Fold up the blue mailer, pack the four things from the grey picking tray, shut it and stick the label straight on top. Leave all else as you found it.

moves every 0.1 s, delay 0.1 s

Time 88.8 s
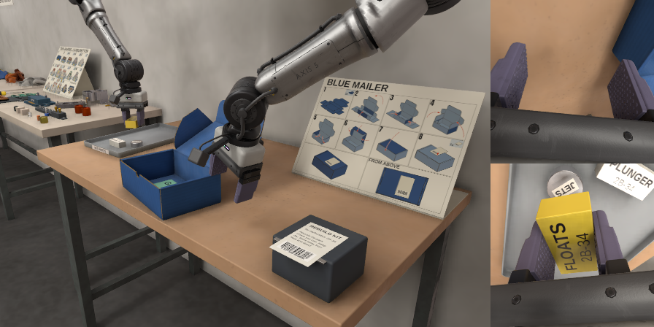C520 R403582576500600500401500512038e363470606 L492575425481595526443468576080e563481394

R516493445499510500500
R515493446499510500500
R515492446500510500500
R515492445500510500500
R516493446500510500500
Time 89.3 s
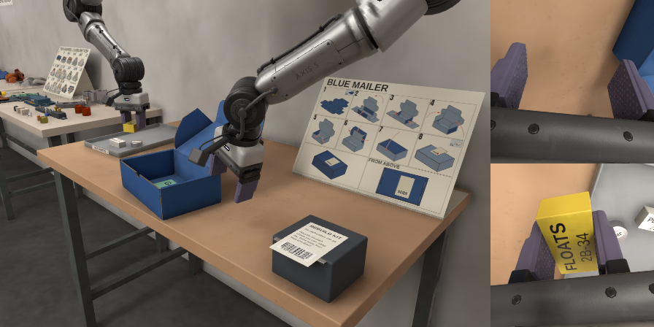C520 R412578547500600500405500530038e363486598 L492575425481595526443468576080e563481394

R517493446500511500500
R518494447500511500500
R521495448500510500500
R524497449500510500500
R528498450500510500500
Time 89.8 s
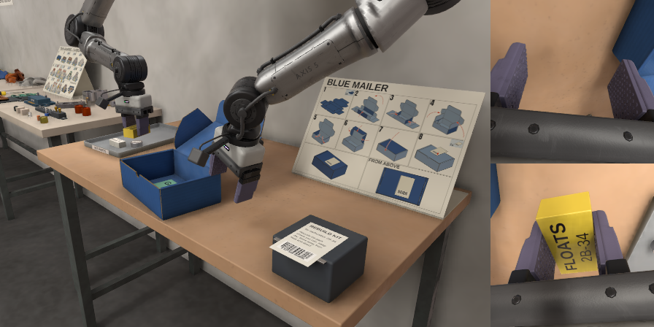C520 R420575522500600500411500546038e369506581 L492575425481595525443468576080e563481394

R530499452499510500500
R532499453499510500500
R532500454500510500500
R532500453500510500500
R532500453500510500500
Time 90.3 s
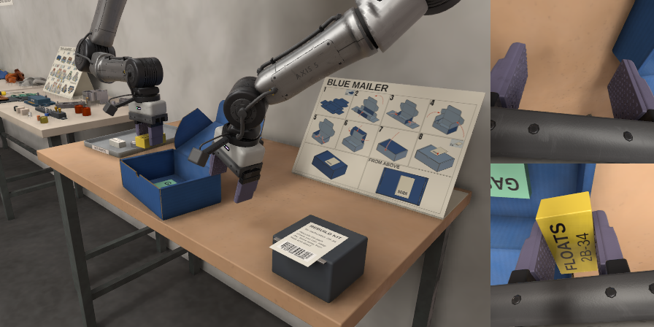C520 R438574494500600500423500563038e383524558 L492575425481595525443468576080e563481394

R532500454500510500500
R533500454500510500500
R532501455500510500500
R528511460499509500500
R522523469499507500500
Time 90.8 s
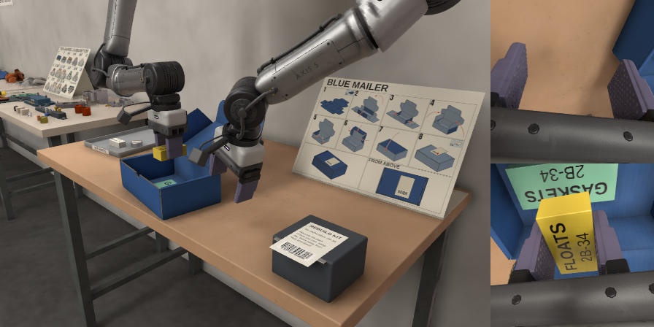C520 R455575469500600500436500576038e403532536 L492575424481595525443468576080e563481394

R512537483500504500500
R504544494
R499539501
R499528502499500500512
R499515501
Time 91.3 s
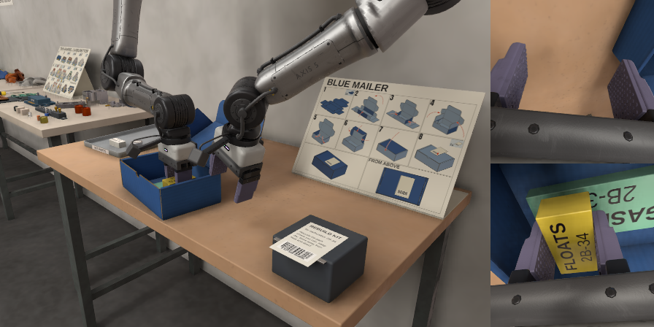C520 R460593463500600501440499580038e412533528 L492575425481595526443468576080e563481394

hold
hold
hold
hold
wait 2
R500478500
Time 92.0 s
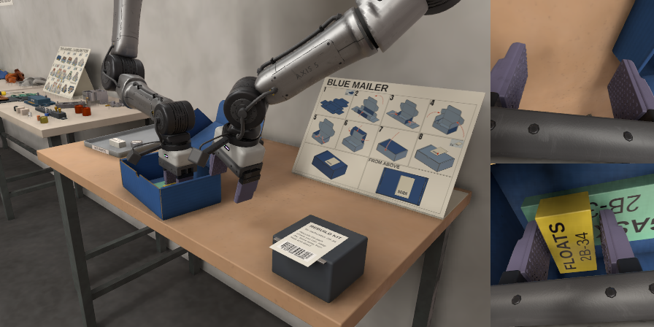C520 R459596463500600500440500580050e412533528 L492575424481595526443468576080e563481394

R499456501
R494450507500502500500e491500510
R488458517501506500500
R481475531501510500500
R473490540500514500497
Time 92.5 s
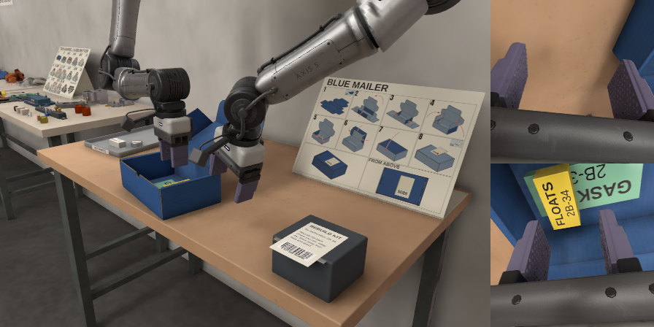C520 R456576468500600500444500583050e409533532 L492575424481595526443468576080e563481394

R469498546500516500500
R468500546500516500500
R469500545501515500500
R469500545501515500500
R469500544500516500500e485482552
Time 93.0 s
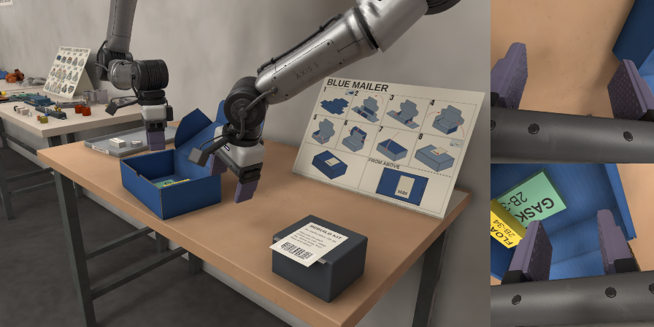C520 R440575491500600500469500595047e398530558 L492575424481595526443468576080e563481394

R469500545500516501500
R470500545500515501497
R470500544500515500500
R470501545500516500500
R470502546500516500500
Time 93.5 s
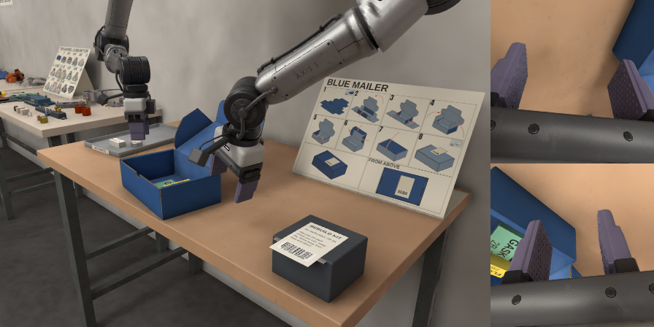C520 R425575512500600500494500600047e388517584 L492575424481595526443468576080e563481394

R470503546500515500500
R470503545501515500500
R471504545501515500500
R472504546500516500500
R472504546500516500500
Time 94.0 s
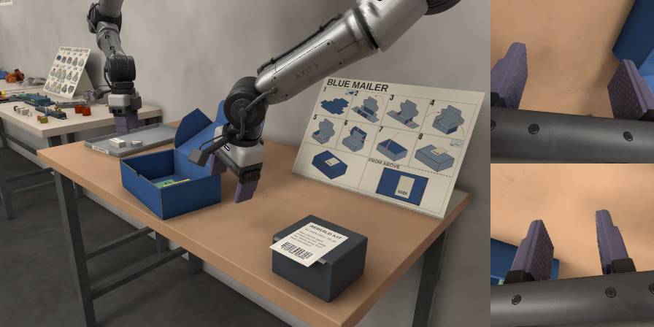C520 R410576536500600500523500597044e379496604 L492575424481595526443468576080e563481394

R471504546500515500500
R471504545500515500500
R472504546500515500500
R472504546500516500500
R471504546500516500500
